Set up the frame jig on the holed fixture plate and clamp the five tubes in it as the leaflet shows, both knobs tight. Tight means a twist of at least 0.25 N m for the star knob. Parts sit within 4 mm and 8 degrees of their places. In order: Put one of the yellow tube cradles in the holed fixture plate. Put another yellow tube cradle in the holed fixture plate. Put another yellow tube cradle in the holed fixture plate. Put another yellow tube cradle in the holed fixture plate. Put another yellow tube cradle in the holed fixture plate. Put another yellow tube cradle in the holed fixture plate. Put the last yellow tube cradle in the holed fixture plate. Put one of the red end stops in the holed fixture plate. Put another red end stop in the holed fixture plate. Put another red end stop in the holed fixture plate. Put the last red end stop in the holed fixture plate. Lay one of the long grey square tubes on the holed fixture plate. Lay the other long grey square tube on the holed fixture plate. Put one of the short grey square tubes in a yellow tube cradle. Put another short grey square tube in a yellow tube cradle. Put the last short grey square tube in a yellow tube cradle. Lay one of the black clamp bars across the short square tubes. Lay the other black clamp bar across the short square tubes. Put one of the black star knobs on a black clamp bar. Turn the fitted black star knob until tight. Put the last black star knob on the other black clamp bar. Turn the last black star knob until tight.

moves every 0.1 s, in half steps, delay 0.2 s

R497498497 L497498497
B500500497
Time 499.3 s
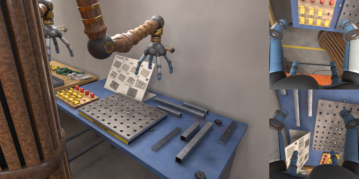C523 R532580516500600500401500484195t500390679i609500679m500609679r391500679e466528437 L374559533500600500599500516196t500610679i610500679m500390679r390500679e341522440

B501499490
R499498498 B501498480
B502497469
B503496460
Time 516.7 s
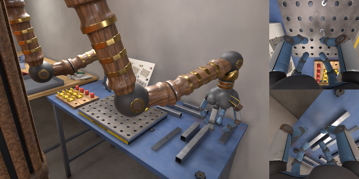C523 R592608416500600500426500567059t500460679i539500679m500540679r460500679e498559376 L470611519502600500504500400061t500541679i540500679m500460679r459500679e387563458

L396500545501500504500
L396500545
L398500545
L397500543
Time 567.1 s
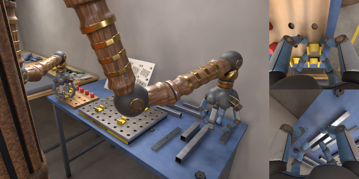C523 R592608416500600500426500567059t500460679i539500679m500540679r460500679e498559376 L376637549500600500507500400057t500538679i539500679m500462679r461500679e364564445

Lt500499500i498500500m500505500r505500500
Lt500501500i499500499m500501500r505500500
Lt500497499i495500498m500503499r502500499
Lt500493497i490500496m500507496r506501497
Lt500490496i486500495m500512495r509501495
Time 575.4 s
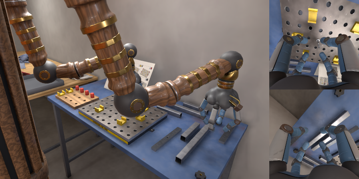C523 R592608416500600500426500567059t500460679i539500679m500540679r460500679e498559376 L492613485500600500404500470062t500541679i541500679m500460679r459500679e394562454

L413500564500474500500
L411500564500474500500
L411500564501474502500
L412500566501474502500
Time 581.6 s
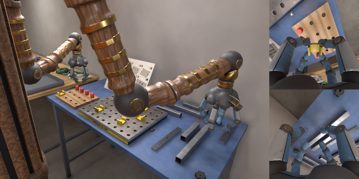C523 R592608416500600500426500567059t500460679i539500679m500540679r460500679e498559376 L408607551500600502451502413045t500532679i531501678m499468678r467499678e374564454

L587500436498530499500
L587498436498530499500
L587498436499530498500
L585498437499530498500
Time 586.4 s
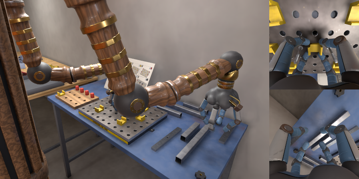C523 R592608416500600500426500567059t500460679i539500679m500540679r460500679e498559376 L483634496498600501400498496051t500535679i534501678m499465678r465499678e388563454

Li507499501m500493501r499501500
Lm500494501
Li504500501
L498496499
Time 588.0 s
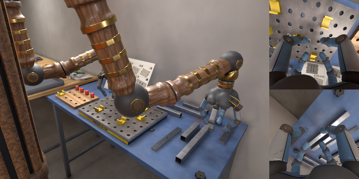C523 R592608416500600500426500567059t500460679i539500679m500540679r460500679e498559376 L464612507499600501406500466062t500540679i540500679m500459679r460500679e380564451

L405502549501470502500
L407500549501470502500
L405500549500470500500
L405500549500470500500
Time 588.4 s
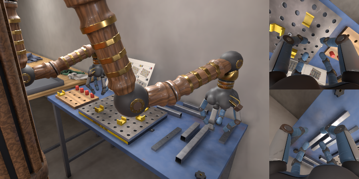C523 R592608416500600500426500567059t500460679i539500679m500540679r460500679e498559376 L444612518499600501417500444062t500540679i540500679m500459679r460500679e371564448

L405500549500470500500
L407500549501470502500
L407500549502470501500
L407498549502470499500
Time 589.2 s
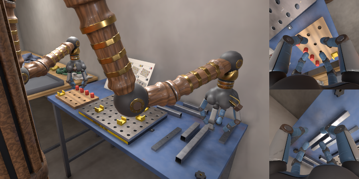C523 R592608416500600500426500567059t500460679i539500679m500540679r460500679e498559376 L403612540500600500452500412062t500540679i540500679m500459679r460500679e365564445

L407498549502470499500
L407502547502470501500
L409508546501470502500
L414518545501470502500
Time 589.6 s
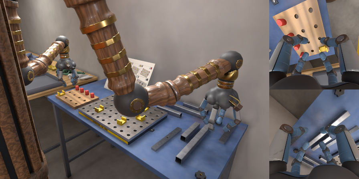C523 R592608416500600500426500567059t500460679i539500679m500540679r460500679e498559376 L382612551501600500474500403062t500540679i540500679m500459679r460500679e368564449

L437542535501472502500
L458560521501476502500
L478554510502482501500
L492540502502488501500
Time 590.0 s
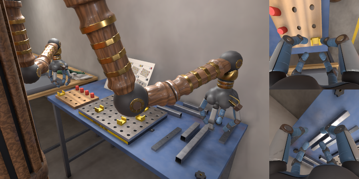C523 R592608416500600500426500567059t500460679i539500679m500540679r460500679e498559376 L366619560501600499496499400062t500540679i540500679m500459679r460500679e373564457

L499520498502494501500
L501506498502498501500
hold
hold
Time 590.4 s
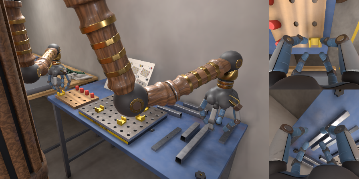C523 R592608416500600500426500567059t500460679i539500679m500540679r460500679e498559376 L364627561500600500504500400062t500540679i540500679m500459679r460500679e373564458

hold
hold
L499498498
L501498498
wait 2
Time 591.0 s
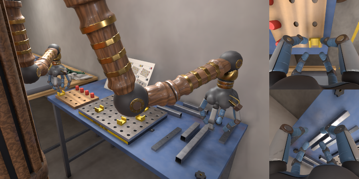C523 R592608416500600500426500567059t500460679i539500679m500540679r460500679e498559376 L364627561500600500504500400062t500540679i540500679m500459679r460500679e372564457

hold
L497512495500498500500
L494524493500496500500
L495532495500496500500
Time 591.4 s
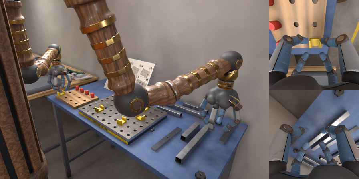C523 R592608416500600500426500567059t500460679i539500679m500540679r460500679e498559376 L364627561500600500504500400062t500540679i540500679m500459679r460500679e372564457

L498532499
L499530498
L499524498
L499514498
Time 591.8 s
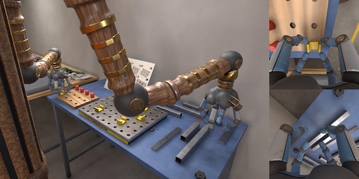C523 R592608416500600500426500567059t500460679i539500679m500540679r460500679e498559376 L364634560500600500507500400062t500540679i540500679m500459679r460500679e372564456

hold
hold
Lt500497500i497500500m500503500r504500500
Lt500495500i494500500m500505500r506500500
L498500499t500495500m500505500r506500500
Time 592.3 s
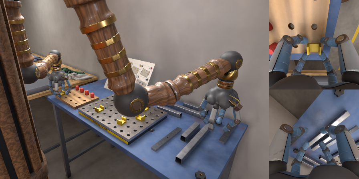C523 R592608416500600500426500567059t500460679i539500679m500540679r460500679e498559376 L364637560500600500507500400062t500540679i540500679m500459679r460500679e372564456

Lt500495500i494500500m500505500r506500500
Lt500495500i494500500m500505500r506500500
Lt500499500i499500499m500506500r501500499
Lt500498499i496500498m500503499r505500498
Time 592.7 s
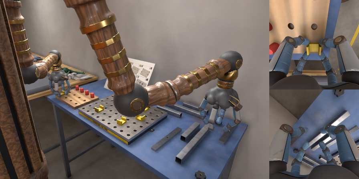C523 R592608416500600500426500567059t500460679i539500679m500540679r460500679e498559376 L364637560500600500507500400050t500534679i535500680m500465679r466500680e372564456

Lt500495498i491500496m500507497r509500496
Lt500492497i487500495m500510495r513500495
Lt500491496i486499494m501511494r514501494
L499496498i489497495m502510495
L500482500i490496496r513503495
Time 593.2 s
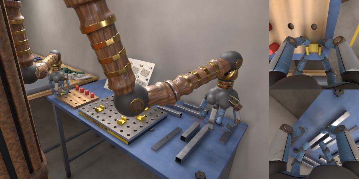C523 R592608416500600500426500567059t500460679i539500679m500540679r460500679e498559376 L364637560500600500507500400045t500532679i532502678m499468678r468499679e372564456

L502466499500502500500m503508497r513504495
L511456495500510500500m504508497r513505495
L526456487499518498500
L546464478500528500500
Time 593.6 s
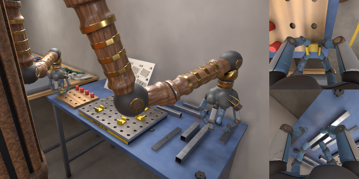C523 R591608417500600500426500567059t500460679i539500679m500540679r460500679e498559376 L365631560500600500503500400044t500532678i531502678m498468678r468498679e372564456

L565474471500534500500i490495496m504509496r512506494
L573484469500536500500
L574490466499538498500
L576494468499538498500
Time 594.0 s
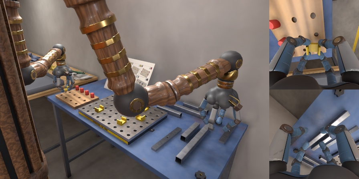C523 R592608416500600500426500567059t500460679i539500679m500540679r460500679e498559376 L376626555500600500482500402044t500532678i531501678m499468678r469498679e370564452

L574496466498536499500
L574496468499536498500i490494496m505509496r512507495
L574498468499536498500
L574498466500536500500
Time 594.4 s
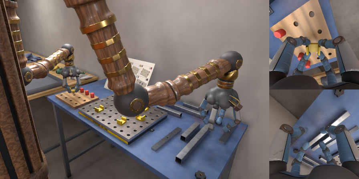C523 R592608416500600500426500567059t500460679i539500679m500540679r460500679e498559376 L393625548500600500455500411044t500532678i531501678m499468678r469499679e368564448

L574498466500538500500
L574498466499538498500
L574498468499536498500
L574498468499536498500i489493495m506509496r512507495
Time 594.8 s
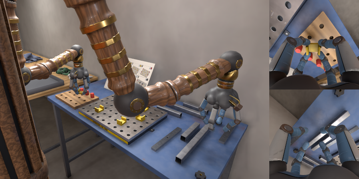C523 R592608416500600500426500567059t500460679i539500679m500540679r460500679e498559376 L410625541499600500431500428044t500532678i532501678m499468678r469499679e367564446

L574496468499536498500
L574496466499536498500
L572498467498538501500
L572500467498538501500m507509496
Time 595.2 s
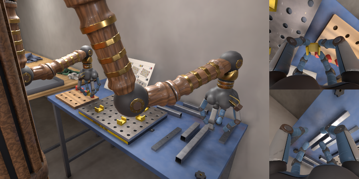C523 R592608416500600500426500567059t500460679i539500679m500540679r460500679e498559376 L430625533500600500412500453044t500532678i532501678m499468678r468499679e369564448

L574500468499536498500
L573502469499536498500
L569504470499534498500
L552506476499526498500
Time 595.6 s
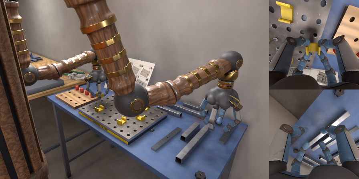C523 R592608416500600500426500567059t500460679i539500679m500540679r460500679e498559376 L444625527500600500403500477044t500532678i532501678m499468678r468499679e373565450

L533508483499518498500
L516504492499510498500
hold
hold
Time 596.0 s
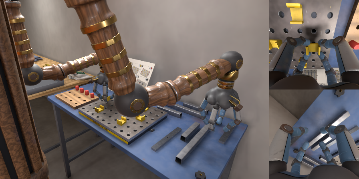C523 R592608416500600500426500567059t500460679i539500679m500540679r460500679e498559376 L455627522500600500400500495044t500532678i532501678m499468678r468499679e378564452

hold
hold
hold
L496498501
hold
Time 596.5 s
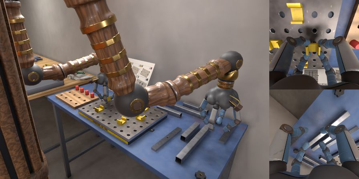C523 R592608416500600500426500567059t500460679i539500679m500540679r460500679e498559376 L455627522500600499400500495044t500532678i532501678m499468678r468499679e378564452

hold
hold
L494504502500502500500
L493510504
L494512502
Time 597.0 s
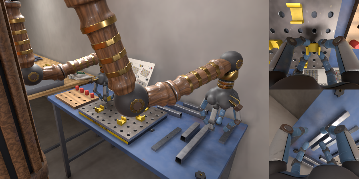C523 R592608416500600500426500567059t500460679i539500679m500540679r460500679e498559376 L455628522500600499400500496044t500532678i532501678m499468678r468499679e378564452

L496510501
L498512501
L498514501
L498516499
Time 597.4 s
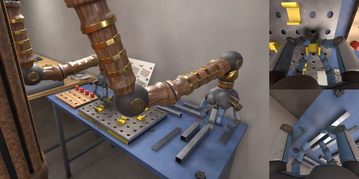C523 R592608416500600500426500567059t500460679i539500679m500540679r460500679e498559376 L454630523500600499400500496044t500532678i532501678m499468678r469499679e378564452

L498514499
hold
hold
hold
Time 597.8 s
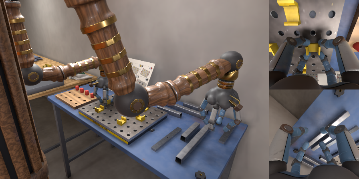C523 R592608416500600500426500567059t500460679i539500679m500540679r460500679e498559376 L455634523500600499400500496044t500532678i532500678m499468678r469499679e378564452

L496502499t500496498i495497498m504505498r506504498
Lt500501500i499500500m500501500r501500500
Li501500500m500499500r499500500
Lt500501500i502500500m500498500r498500500
Lt500502500i502499500m501498500r497501500
L498500501t500503500i503499500m501497500r496501500
Lt500507500i507499500m502493500r491502500
Li508499500r491501500
Lm501497501r491501501
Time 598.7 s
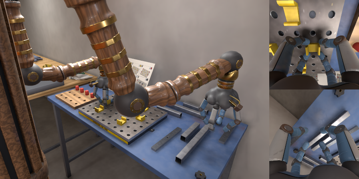C523 R592608416500600500426500567059t500460679i539500679m500540679r460500679e498559376 L454634523500600499400500496050t500535678i534501679m498465678r467499678e378564452

L498500499t500502501i502500501
Lt500500501r498501501
Lt500498499i496500499m500503499r503500499
L496492499t500494498i491500497m500508497r509500497
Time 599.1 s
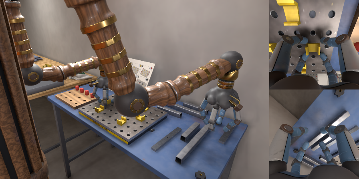C523 R592608416500600500426500567059t500460679i539500679m500540679r460500679e498559376 L455634523500600500400500496061t500541679i541500679m500460679r457500679e378564452

L496480501t500493497i489500496m500510496r512500496
L498468501t500494498i491500497m500509497r510500497
L496460501
L483460513t500497499i494499498m502506498r505500499
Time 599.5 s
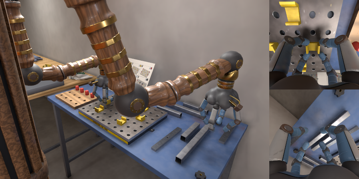C523 R592608416500600500426500567059t500460679i539500679m500540679r460500679e498559376 L454631523500600500400500496048t500535676i533501676m499467676r466500676e377564452

L461468533t500497500i496499499m501504499
L445478551i497500499m500503499r503500500
L433488561500500500500t500505503i509500504m500491504r492500504
L428496566t500506503
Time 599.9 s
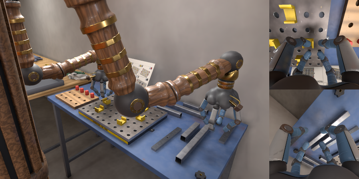C523 R592608416500600500426500567059t500460679i539500679m500540679r460500679e498559376 L449623528500600500400500496038t500531676i527500675m500473675r472500674e377564452

L428500566
L432504563
L438508555
L451510544
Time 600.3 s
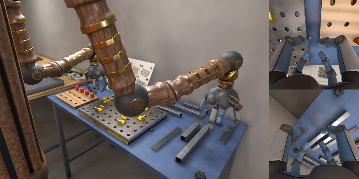C523 R592608416500600500426500567059t500460679i539500679m500540679r460500679e498559376 L434622542501600499400501496052t500536679i536500679m500464678r464500678e378564455

L468514527
L481512513
hold
hold
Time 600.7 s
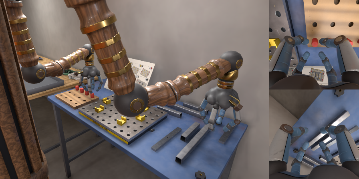C523 R592608416500600500426500567059t500460679i539500679m500540679r460500679e498559376 L425625551500600499400500496053t500536679i537500679m500464679r464500678e379564458

L499500498
L498500499502500499500
hold
hold
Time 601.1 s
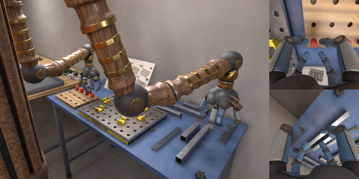C523 R592608416500600500426500567059t500460679i539500679m500540679r460500679e498559376 L424626551500600500400500496053t500536679i537500679m500464679r464500678e379564458

L502512499t500495500i496500500m500504500r504500500
L504524499
L501530498i495500500m500505500r504500500
L498532499t500498499i497500499m500502499r502500499
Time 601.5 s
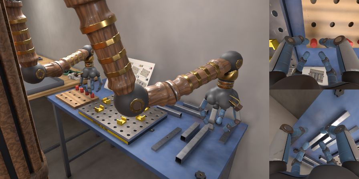C523 R592608416500600500426500567059t500460679i539500679m500540679r460500679e498559376 L425628551500600500400500496049t500534679i535500679m500465679r465500679e379564457

L498530499t500495498i493500497m500507497r507500497
L498524499t500499500i499500500m500501500r501500500
L498512499t500497499i495500499m500505499r504500499
Lt500494498i491500497m500509497r508500497
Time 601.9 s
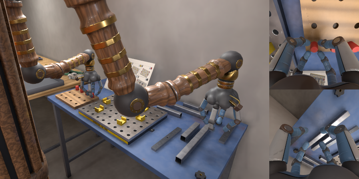C523 R592608416500600500426500567059t500460679i539500679m500540679r460500679e498559376 L425635551500600500400500496038t500529678i529500677m500471677r471500677e379564457

Lt500502501i502500501m500498501r499500501
L498500499t500499502i500500502m500500502r500500502
Lt500499502i501500503m500499503
Lr502500501
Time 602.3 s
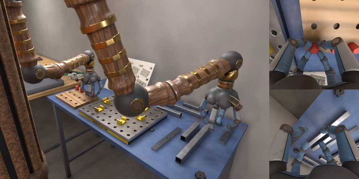C523 R592608416500600500426500567059t500460679i539500679m500540679r460500679e498559376 L425636551500600500400500496034t500527678i526500677m500474677r474500677e379564457

Lt500495500i495500500m500504500r504500501
Lt500495500i495500500m500505500r504500500
Lt500495500i495500500m500505500r505500500
Lt500501500i494500500m500505500r505500500
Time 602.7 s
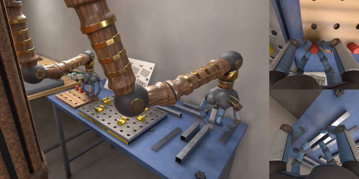C523 R592608416500600500426500567059t500460679i539500679m500540679r460500679e498559376 L425636551500600500400500496028t500523679i524500679m500476679r475500679e378564457

Li499500499m500500499r505500500
Lt500495498i495500497m500505497r503500498
Lt500490496i489500494m500511494r509500494
Lt500490496i487500494m500512494r510500494
